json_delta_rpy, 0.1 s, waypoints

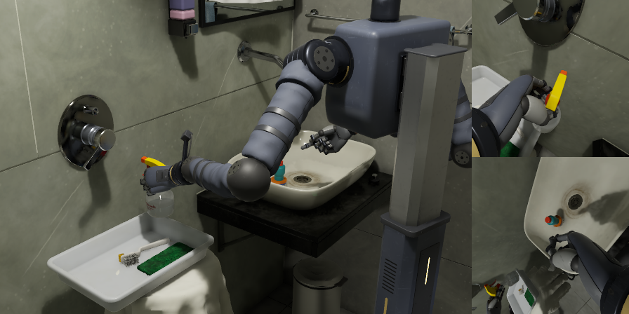R 365 -61 961, 29 94 -21, 59 -34 -73, 0, tips 33 78 94, 28 107 124, 5 40 64, -10 38 58, -22 37 55. L 472 435 923, 70 -42 -57, -51 -86 1, 23, tips 14 -30 123, 22 -69 125, 4 -68 125, -12 -62 122, -27 -64 109. Base. Camera -911 1148 1622, 75 -54 -38, -58 -81 0

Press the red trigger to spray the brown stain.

{"right": {"position": {"x": -0.9, "y": -0.9, "z": -0.4}, "rotation": {"roll": -0.6, "pitch": -0.5, "yaw": 0.5}, "thumb": {"thumb_x": -0.1, "thumb_y": 0.3, "thumb_z": 0.3}, "index": {"index_x": 0.6, "index_y": 4.5, "index_z": -2.6}, "middle": {"middle_x": 0.0, "middle_y": 0.0, "middle_z": 0.1}, "ring": {"ring_x": 0.0, "ring_y": 0.0, "ring_z": -0.1}, "little": {"little_x": 0.3, "little_y": 0.0, "little_z": 0.3}}, "left": {"position": {"x": 7.1, "y": -44.9, "z": 9.5}, "rotation": {"roll": 1.0, "pitch": 2.6, "yaw": -12.5}, "grip": 0.09, "thumb": {"thumb_x": 3.8, "thumb_y": -27.8, "thumb_z": -11.5}, "index": {"index_x": -2.0, "index_y": 21.5, "index_z": -6.9}, "middle": {"middle_x": 0.4, "middle_y": 9.0, "middle_z": -3.0}, "little": {"little_x": 0.1, "little_y": 0.0, "little_z": 0.0}}}
